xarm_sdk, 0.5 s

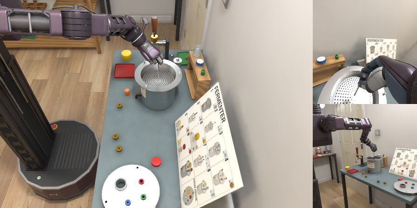R 636 -6 1002, 32 26 -91, 64 -77 1, 8, tips 12 26 104, 20 46 105, 6 48 105, -9 36 47, -18 35 43. Base. Camera 608 -862 1722, 1 65 -76, 100 -1 1
arm.set_servo_cartesian([636.0, -6.1, 1002.4, 179.6, -24.4, 39.9])
arm.set_gripper_position(89)
arm.move_thumb(12.1, 25.6, 104.0)
arm.move_index(20.3, 45.6, 105.1)
arm.move_middle(6.1, 47.7, 105.0)
arm.move_ring(-8.9, 35.9, 47.0)
arm.move_little(-18.4, 34.8, 42.5)
base.move(0.0, 0.0, 0.0)

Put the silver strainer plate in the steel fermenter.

arm.set_servo_cartesian([635.6, -5.4, 930.9, 179.6, -24.4, 40.0])
arm.set_gripper_position(0)
arm.move_thumb(11.7, 41.4, 98.4)
arm.move_index(19.2, 41.5, 103.5)
arm.move_middle(4.7, 37.4, 99.9)
arm.move_ring(-8.6, 35.7, 47.2)
arm.move_little(-17.7, 34.1, 43.1)
